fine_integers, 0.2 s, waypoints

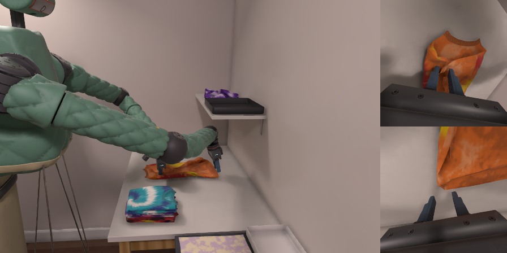R 861 297 841, 24 0 -97, 0 100 0, 40. L 550 359 817, 0 41 -91, -3 91 41, 22. Base. Camera 442 -1033 1472, 19 94 -27, 98 -19 2
86093,29679,84086,24,28974,-25,4042,54957,35855,81744,-454,30645,6525,2221,0,0,0

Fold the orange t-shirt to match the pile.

86127,29680,84060,25,28981,-17,4042,54931,34785,81986,-450,30645,6535,2222,0,-3,0
